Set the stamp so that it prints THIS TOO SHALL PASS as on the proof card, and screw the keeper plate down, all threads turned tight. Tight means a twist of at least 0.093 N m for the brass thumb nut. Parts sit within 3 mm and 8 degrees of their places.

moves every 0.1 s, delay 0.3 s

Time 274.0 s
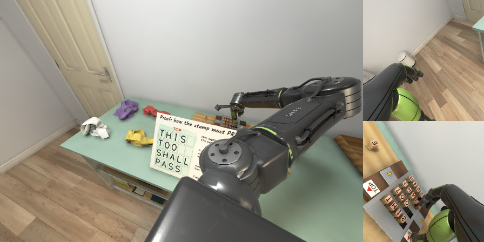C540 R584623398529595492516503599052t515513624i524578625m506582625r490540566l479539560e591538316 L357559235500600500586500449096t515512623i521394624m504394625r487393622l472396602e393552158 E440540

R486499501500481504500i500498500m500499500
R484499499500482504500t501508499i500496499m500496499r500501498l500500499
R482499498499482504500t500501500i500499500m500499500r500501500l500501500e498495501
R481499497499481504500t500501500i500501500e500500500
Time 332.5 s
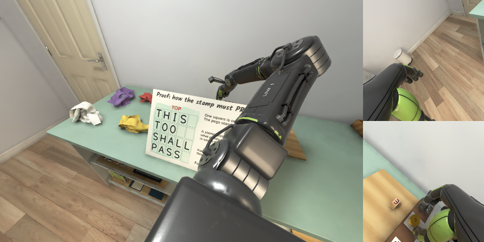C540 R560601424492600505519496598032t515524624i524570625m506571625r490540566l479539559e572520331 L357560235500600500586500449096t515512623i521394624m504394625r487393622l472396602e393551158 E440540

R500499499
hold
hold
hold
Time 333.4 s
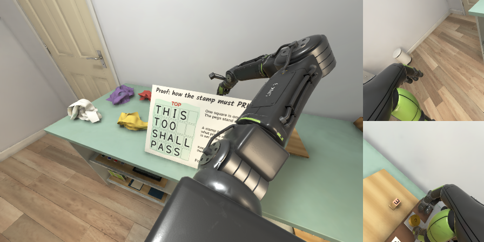C540 R560597424493600504516497599032t515524624i524570625m506571625r490540566l479539559e574520329 L357559235500600500586500449096t515512623i521394624m504394625r487393622l472396602e393552158 E440540

R499509500499496499500
R499507499
R500504499
hold
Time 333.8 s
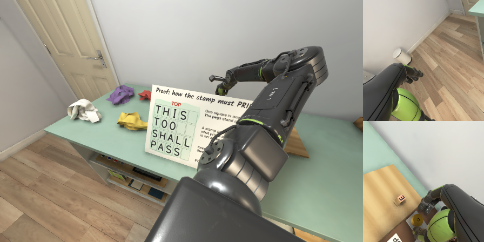C540 R560601425496600500503500600032t515524624i524570625m506571625r490540566l479539559e575526331 L357559235500600500586500449096t515512623i521394624m504394625r487393622l472396602e393552158 E440540

hold
hold
R499499499 L500499499
Re498495502 L500496499e500495500
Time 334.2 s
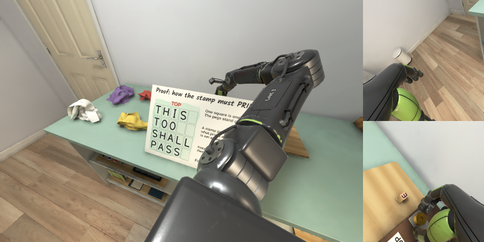C540 R560603425497600499502501600032t515524624i524570625m506571625r490540566l479539559e575527332 L357559234500600500586500449096t515512623i521394624m504394625r487393622l472396602e393552158 E440540

Re498492503 L500492499e500492500
R500499499 L499492499e500492500
L499496499
hold
hold
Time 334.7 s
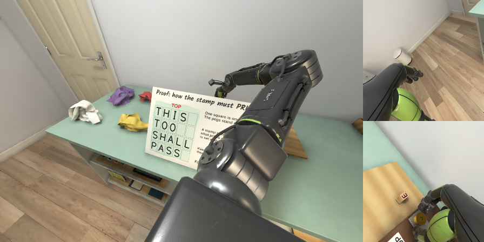C540 R560606425497600499502501600032t515524624i524570625m506571625r490540566l479539559e575528333 L357560234500600500586500449096t515512623i521394624m504394625r487393622l472396602e393552158 E440540

hold
Rt500505500i500496500m500496500
R500498499500502500500
R500498499500504499500i500496500m500496500
R499499499500505499500t500504500i500495500m500496500
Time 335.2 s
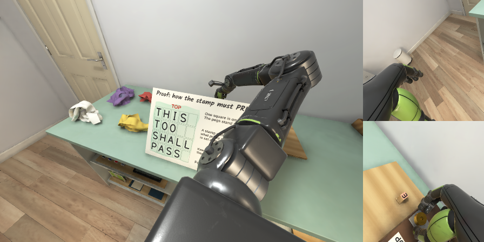C540 R560606425497600499502501600030t515524624i524569625m506570625r490540566l479539559e575528333 L357560234500600500586500449096t515512623i521394624m504394625r487393622l472396602e393552158 E440540

R499499499500508500500m500496500
R500498499500514500500t500504500i500495500m500496500
R500498499500521500500t500499500i500499500m499500500
R500499499500531500500t501506498i499497499m500498499
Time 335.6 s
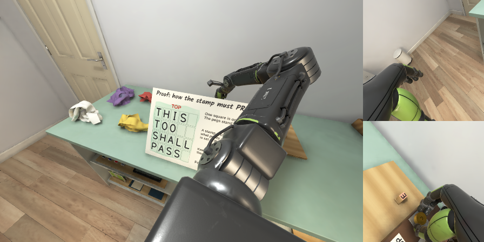C540 R560607424497600499509501600021t515529624i524564625m506565625r490540566l479539559e573526333 L357560234500600500586500449096t515512623i521394624m504394625r487393622l472396602e393552158 E440540

R500498499500540500500t502512496i499495498m500496498r500500497l500500498
R500498500500544499500t502513497i499494498m500495498
R501498500500544499500t501513497i499493498m500494498l501500497
R501497500500540500500t502514496i499492498m500494498r500500497
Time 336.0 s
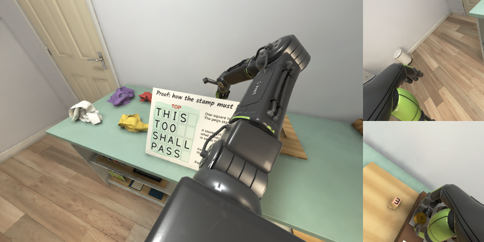C540 R560607424497600499546502589018t515530624i524563626m506564625r490540566l479539559e565521337 L357560234500600500586500449096t515512623i521394624m504394625r487393622l472396602e393552158 E440540

R501498499500534500500t502515495l501501498
R501498499500526500500r500500497l500500498
R501498498500518500500r500500497l500500498
hold
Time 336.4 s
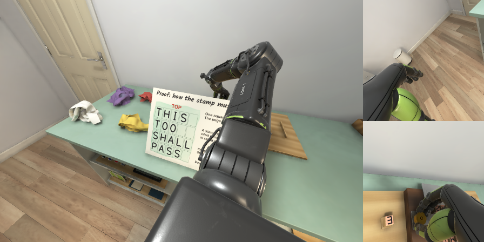C540 R560607425497600499589502545016t515531624i524562625m506563625r491540562l479539556e557525344 L357560234500600500586500449096t515512623i521394624m504394625r487393622l472396602e393552158 E440540

R501497498500502501500r499501497l500501498
hold
R501498499
Rr500501499l500501498
